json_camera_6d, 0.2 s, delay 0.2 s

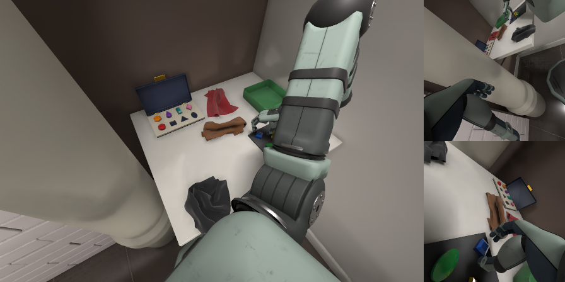R 202 -41 653, -1 58 81, -91 -35 24, 42, tips 12 12 105, 20 67 105, 5 66 105, -8 34 55. L -386 352 224, 0 58 82, -16 81 -57, 81, tips 13 10 103, 18 -89 104, 3 -90 105, -11 -90 102. Base. Head -46 54. Camera 552, 0 -58 -81
{"right": {"position": [0.202, -0.041, 0.653], "rotation": [-0.422, 0.733, -0.533, -0.907, -0.347, 0.240], "gripper": 0.042, "thumb": [0.012, 0.012, 0.105], "index": [0.020, 0.067, 0.105], "middle": [0.005, 0.066, 0.105], "ring": [-0.008, 0.034, 0.055]}, "left": {"position": [-0.386, 0.352, 0.224], "rotation": [0.988, 0.130, -0.087, -0.156, 0.806, -0.571], "gripper": 0.081, "thumb": [0.013, 0.010, 0.103], "index": [0.018, -0.089, 0.104], "middle": [0.003, -0.090, 0.105], "ring": [-0.011, -0.090, 0.102]}, "base": [0.000, 0.000, 0.000], "head": [-0.798, 0.948]}

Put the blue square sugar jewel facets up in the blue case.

{"right": {"position": [0.196, -0.038, 0.661], "rotation": [-0.423, 0.733, -0.534, -0.906, -0.348, 0.240], "gripper": 0.042, "thumb": [0.013, 0.012, 0.105], "index": [0.020, 0.067, 0.105], "middle": [0.005, 0.066, 0.105], "ring": [-0.008, 0.034, 0.055]}, "left": {"position": [-0.385, 0.352, 0.224], "rotation": [0.988, 0.129, -0.088, -0.156, 0.807, -0.570], "gripper": 0.081, "thumb": [0.013, 0.010, 0.103], "index": [0.018, -0.089, 0.104], "middle": [0.003, -0.089, 0.105], "ring": [-0.011, -0.090, 0.102]}, "base": [0.000, 0.000, 0.000], "head": [-0.798, 0.948]}
